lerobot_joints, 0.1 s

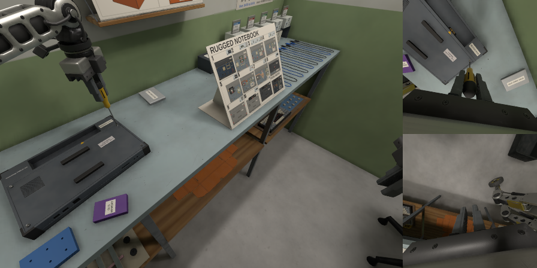R joints 79 102 -81 130 -89 87 -44, 270 -399 977, 0 0 -100, -95 31 -1, 13. L joints 91 37 -83 60 -93 97 108, 570 294 1018, 0 0 -100, 100 -9 0, 24. Torso joints 433. Base. Camera 120 -2 1306, 69 -2 -72, -3 -100 0
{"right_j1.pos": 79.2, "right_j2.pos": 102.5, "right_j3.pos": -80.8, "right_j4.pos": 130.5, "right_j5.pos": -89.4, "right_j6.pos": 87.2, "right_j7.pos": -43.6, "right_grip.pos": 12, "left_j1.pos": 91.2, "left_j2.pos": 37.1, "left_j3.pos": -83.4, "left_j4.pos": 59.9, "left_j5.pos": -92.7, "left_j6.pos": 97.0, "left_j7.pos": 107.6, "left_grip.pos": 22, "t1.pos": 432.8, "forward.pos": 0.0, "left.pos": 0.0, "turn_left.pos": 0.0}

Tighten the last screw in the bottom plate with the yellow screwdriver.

{"right_j1.pos": 79.2, "right_j2.pos": 102.4, "right_j3.pos": -80.8, "right_j4.pos": 130.4, "right_j5.pos": -89.4, "right_j6.pos": 87.3, "right_j7.pos": -43.5, "right_grip.pos": 12, "left_j1.pos": 91.0, "left_j2.pos": 37.1, "left_j3.pos": -83.4, "left_j4.pos": 59.9, "left_j5.pos": -92.7, "left_j6.pos": 96.8, "left_j7.pos": 107.6, "left_grip.pos": 0, "t1.pos": 432.7, "forward.pos": 0.1, "left.pos": 0.0, "turn_left.pos": 0.0}
